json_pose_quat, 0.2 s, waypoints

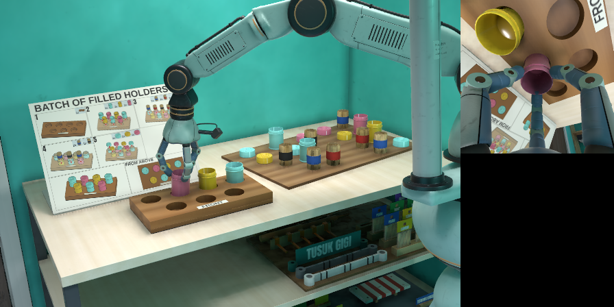R 470 498 90, 8 7 -99, -44 90 2, 41, tips 0 -29 146, 24 14 146, -25 14 146. Base. Camera -816 958 602, 86 -40 -33, -44 -90 -5
{"arm": {"position": [0.470, 0.498, 0.090], "rotation": [0.048, -0.224, 0.973, 0.023], "gripper": 0.041, "thumb": [0.000, -0.029, 0.146], "index": [0.024, 0.014, 0.146], "middle": [-0.025, 0.014, 0.146]}, "base": [0.000, 0.000, 0.000]}

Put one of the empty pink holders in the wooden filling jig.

{"arm": {"position": [0.472, 0.501, 0.085], "rotation": [0.026, -0.225, 0.974, 0.005], "gripper": 0.026, "thumb": [0.000, -0.018, 0.142], "index": [0.011, 0.006, 0.141], "middle": [-0.012, 0.006, 0.141]}}
